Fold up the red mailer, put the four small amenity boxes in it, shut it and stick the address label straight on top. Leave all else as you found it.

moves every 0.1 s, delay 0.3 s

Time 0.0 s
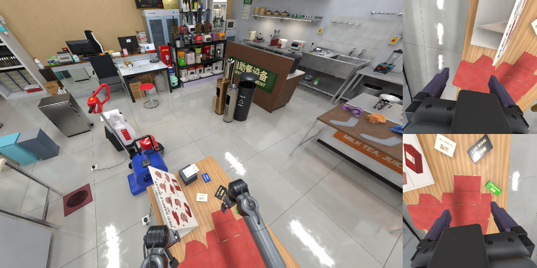C544 R541706319500600500586500552094e569658233 L463705275500600500586500551094e463658184 E469544

hold
B500500498
B500500493
B499500487
B498500480
B498500473
B498500467
B497500462
B496500456
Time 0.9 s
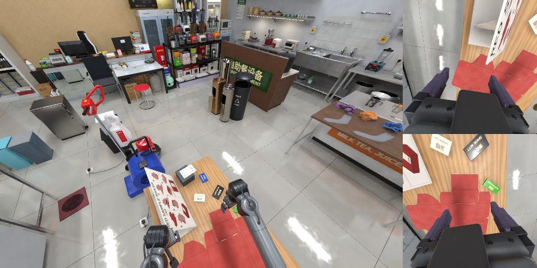C544 R541706319500600500586500551094e569658233 L463705275500600500586500551094e463658184 E469544

B495499450
B495499445
B495499440
B494499436
B494498432
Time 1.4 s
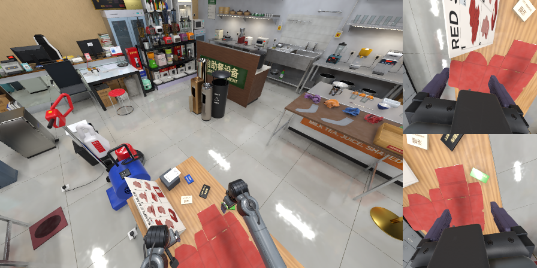C544 R541706319500600500586500551094e570658232 L463705275500600500586500551094e463658185 E469544

B493497429
B493497425
B492496423
B492496421
B492495420
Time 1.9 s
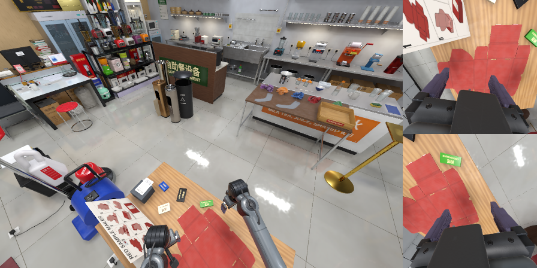C544 R541706319500600500586500551094e571658231 L463705275500600500586500551094e463658186 E469544

B493495419
B493494418
B493493418
B494493419
B494493421
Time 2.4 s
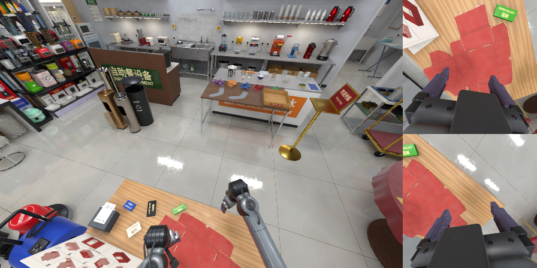C544 R542706319500600500586500552094e569658233 L463705275500600500586500551094e463658184 E469544

B494493422
B494493424
B494494426
B495494430
B495494434
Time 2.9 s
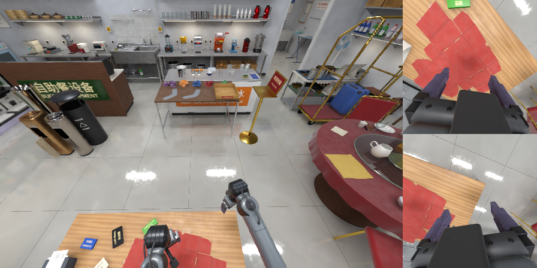C544 R541706319500600500586500552094e571658232 L463705275500600500586500551094e463658186 E469544

B495494438
B496495443
B496495448
B496496453
B497496458
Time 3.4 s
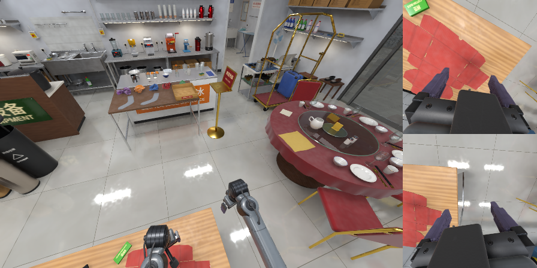C544 R541706319500600500586500552094e571658232 L463705275500600500586500551094e463658186 E469544

B498497464
B498497470
B498498477
B499498483
B499499490
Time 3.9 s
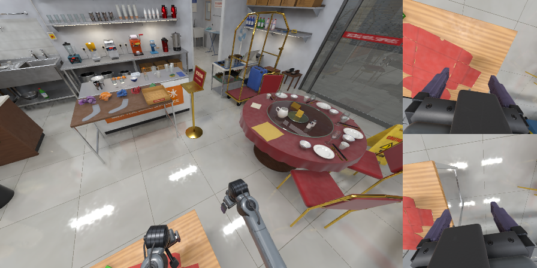C544 R542706319500600500586500552094e569658233 L463705275500600500586500551094e463658184 E469544

B500500496
hold
hold
hold
hold
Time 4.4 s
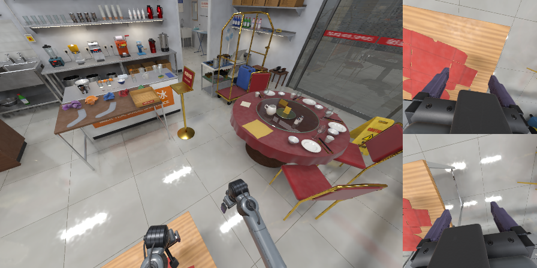C544 R542706319500600500586500552094e569658233 L463705275500600500586500551094e463658184 E469544

hold
hold
R500505500e500505500 L500505500e500505500
R500513500e500513500 L500513500e500513500
R500520500e500519500 L500520500e500519500
R500524500e500520500 L500524500e500520500
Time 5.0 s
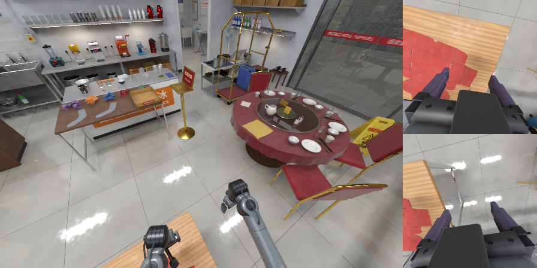C544 R541706319500600500586500552094e569658233 L463705275500600500586500551094e463658184 E469544

R500524500e501520500 L500524500e500520500
R500521500e500520500 L500521500e500520500
R500517500e500520500 L500518500e500520500
R500511500e499518500 L500512500e500518500
L500504500
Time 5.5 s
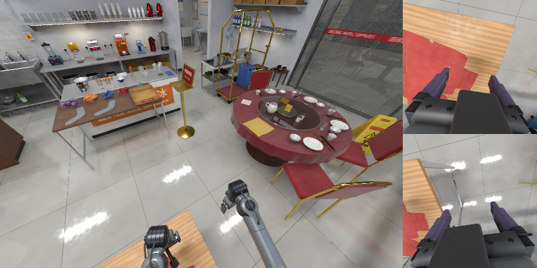C544 R541707319500600500586500552094e570658233 L463706275500600500586500551094e463658184 E469544

hold
hold
hold
hold
E505504
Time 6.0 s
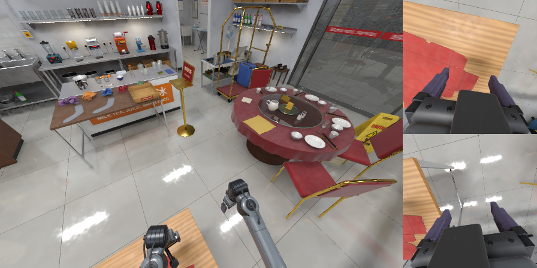C544 R541705319500600500586500551094e569658233 L463705275500600500586500551094e463658184 E469544

E527518
E559539
E590560
E607572
E606571
E585557
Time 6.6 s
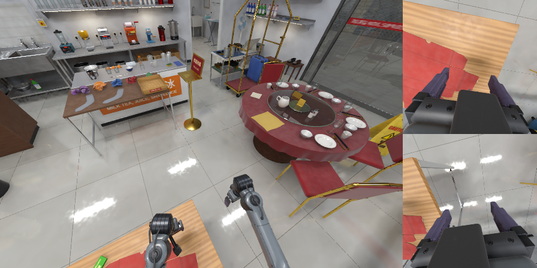C548 R550704315500600500591500542094e569657227 L467704279500600500591500542094e458656189 E475548

E552535
hold
hold
hold
hold
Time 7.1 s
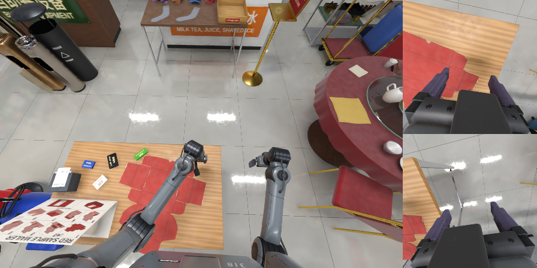C567 R585699286500600500600500493094e558652200 L494698295500600500600500493094e443651221 E504568

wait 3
L500500502501501500500
L501500507504504500500
L503501514508507501500
L505501520511510501500
L506501525514514501500
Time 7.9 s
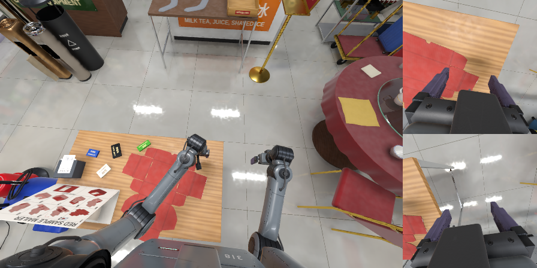C569 R586699284500600500600500490094e557651199 L496698296500600501599500490094e442651223 E506569

L507501527516518501500
L508502528518521501500
L510503528519524501500
L510505526519527502500
L507508521518530502500e466487526
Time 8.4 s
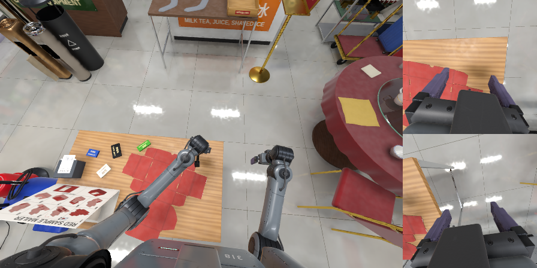C569 R586699284500600500600500490094e557651199 L499699307501597523594507467094e435650231 E506569

L502512514516533502500e463484525
L495518507513534503500e462480524
L487523500510534504500e461476524
L476527493506533504500e460472522
L462531486502532504500e459469519
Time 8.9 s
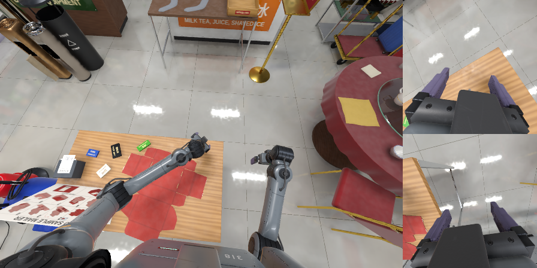C569 R586699284500600500600500490094e557651199 L503702319515586549569526433094e417643245 E506569

L449531480498530504500e460467515
L438529475494527504500e462465511
L430525472492523503500e464464508
L425520469490519502500e466465505
L422513466488516502500e469467501
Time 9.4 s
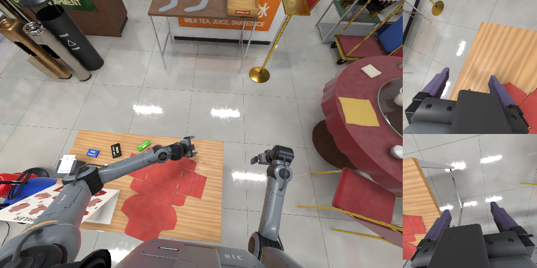C569 R586699284500600500600500490094e557651199 L486718315541582540510539409094e396627256 E506569

L424506466487512501500e473469497
L429500466487508501500e476470495
L437496467488506500500e480474494
L446493470489504499500e483479493
L456492474490502498500e487483493
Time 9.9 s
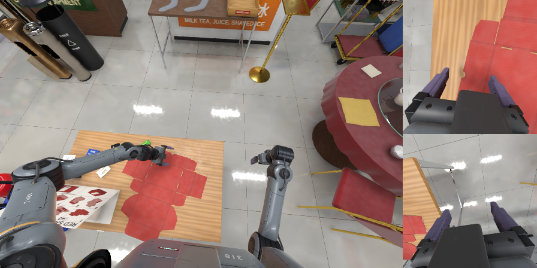C569 R586699284500600500600500490094e557651199 L450727300546588511478523405094e377609257 E506569

L466492479492500498500e490486494
L476493485495500499500e493490496
L485496490496500500500
L494498496498500500500
L499500499
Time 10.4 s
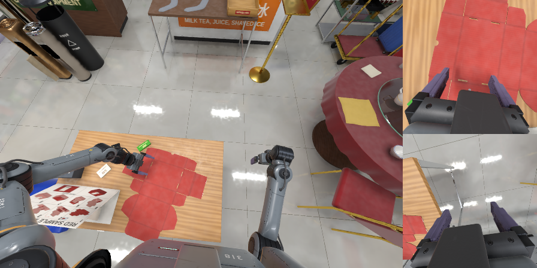C569 R586699284500600500600500490094e557651199 L419724283547587489471504404094e368597253 E506569

hold
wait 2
R500500501
R499500506501499499500
R497500515504497498500
R495499524506494497500
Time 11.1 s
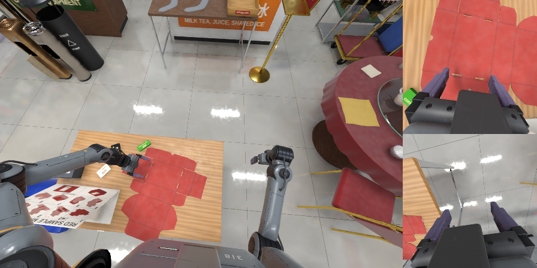C569 R586699284500600500600500490094e557651199 L413722279548587486471500404094e367596252 E506569

R491499532508492495500
R487498539510490494500
R481498544512488495500
R475498549514486496500e516499518
R468499549514483497500e521498520
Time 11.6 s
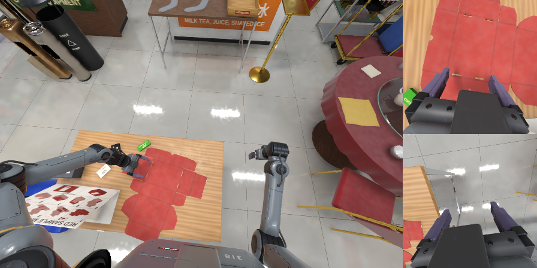C569 R584699295505600509600495498094e561651202 L413722279548587486471500404094e367596252 E506569

R461501546514481498500e523495520
R455505540514480500500e525493520
R451510529512478503500e527491521
R450516516508477505500e528490522 L500500500
R452521503504476507500e528487523
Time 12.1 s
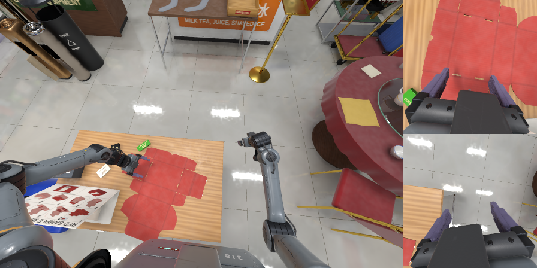C569 R568698320506594535596484525094e573650212 L413722280548587486471500404094e367596252 E506569

R455523491501477508500e527485523
R460522482497478509500e525483523
R465520475495479509500e522483525
R470516472493480509500e519482525
R474512469492481508500e515481525
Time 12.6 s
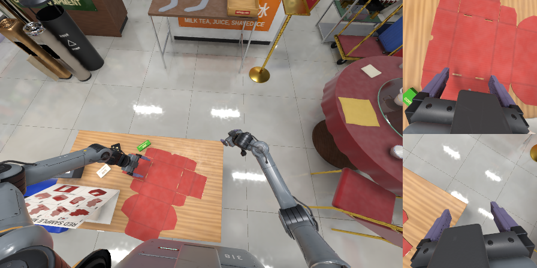C569 R542708327481588544578487561094e588643225 L413722280548587486471500404094e367596252 E506569

R479509468492482507500e513480525
R486509466491483505500e511480524
R496508464489485504500e510480523
R505507464487488503500e510480521
R514507465487490501500e509480519
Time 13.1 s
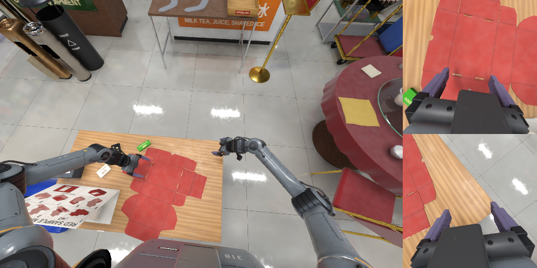C569 R527716313457587524554504584094e598633238 L413722280548587486471500404094e367596252 E506569

R520506466487491500500e509480517
R525505469486493499500e508481515
R529503472486495498500e507483513
R529501475488497498500e507483511
R529499478489498498500e507484509
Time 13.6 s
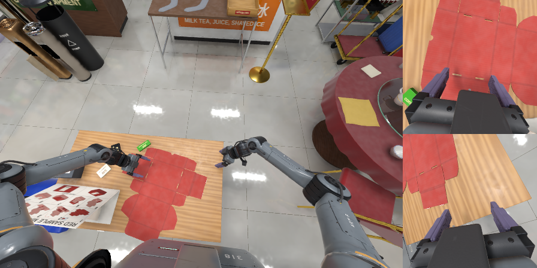C569 R530721292451587491531528591094e603622248 L413722280548587486471500404094e367596252 E506569

R527498482490499497500e505487508
R524498485491500497500e504490506
R519498488493500498500e503492505
R515498491495500498500e502493504
R510498494496500499500
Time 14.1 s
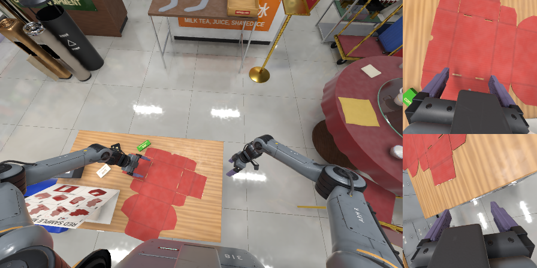C569 R545721280455584470528545585094e608613254 L413722280548587486471500404094e367596252 E506569

R505499498
hold
hold
hold
hold
